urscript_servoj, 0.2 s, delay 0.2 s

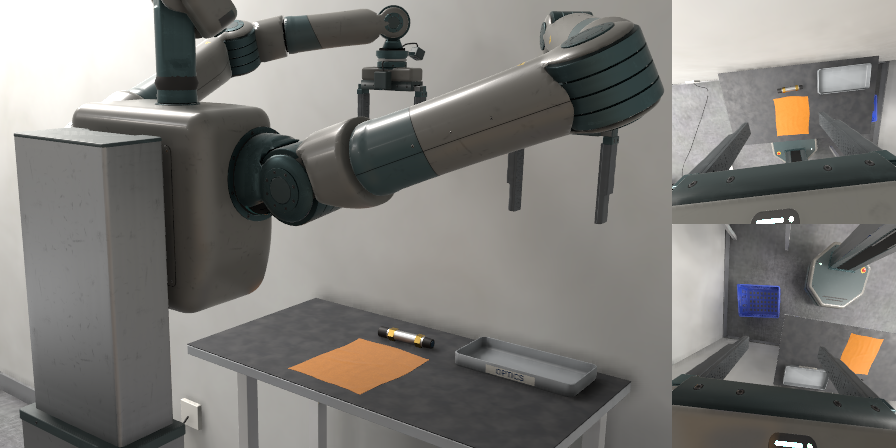R joints 6 110 13 121 -63 95 -145, 385 -482 428, 0 1 -100, 2 100 1, 128. L joints 115 9 -99 64 114 -97 54, 684 23 459, 0 0 -100, 0 -100 0, 128. Torso joints 774. Base. Camera -787 -948 677, 78 59 -22, 61 -80 0
servoj([0.1083, 1.9124, 0.2205, 2.1111, -1.1031, 1.6610, -2.5387]) # right
rq_move(0) # right
servoj([2.0085, 0.1622, -1.7263, 1.1139, 1.9928, -1.6899, 0.9448]) # left
rq_move(0) # left
set_torso([0.774])
set_base([0.000, 0.000, 0.0000])

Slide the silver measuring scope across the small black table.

servoj([0.2166, 1.8122, 0.0839, 2.0751, -1.1506, 1.6464, -2.3709]) # right
servoj([2.0100, 0.1621, -1.7256, 1.1134, 1.9937, -1.6918, 0.9448]) # left
set_torso([0.773])
set_base([0.000, 0.000, 0.0001])
